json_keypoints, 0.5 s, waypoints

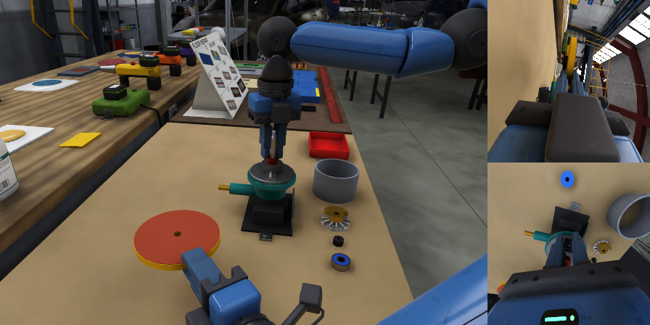R 526 -96 122, 0 0 -100, -77 -64 0, 18. L 523 230 95, 80 -59 0, 0 0 100, 10. Base. Camera 336 523 416, 34 -83 -44, -92 -39 1
{"right": {"points": [526.5, -96.1, 241.9, 540.7, -84.1, 121.9, 511.8, -108.4, 122.0]}, "left": {"points": [426.6, 301.1, 94.6, 523.2, 230.0, 109.9, 523.2, 229.9, 79.6]}, "base": [0.0, 0.0, 0.000]}

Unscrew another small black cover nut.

{"right": {"points": [526.3, -95.6, 242.4, 545.1, -77.0, 122.5, 507.2, -113.7, 122.4]}, "left": {"points": [426.3, 301.3, 94.8, 522.8, 230.1, 105.4, 522.9, 230.0, 85.4]}, "base": [-0.1, 0.1, 0.000]}
